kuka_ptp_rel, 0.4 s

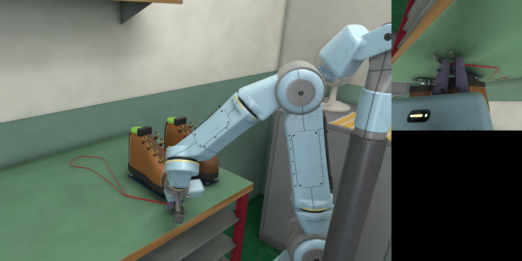R joints -41 7 -8 130 -44 41 74, 405 158 18, 35 -16 -92, 42 91 0, 14. Torso joints 339. Base. Camera -193 708 563, 64 -68 -36, -71 -70 5

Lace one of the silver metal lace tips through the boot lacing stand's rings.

PTP_REL {A1 -0.08, A2 0.65, A3 -0.11, A4 0.53, A5 -0.44, A6 -1.18, A7 1.31}
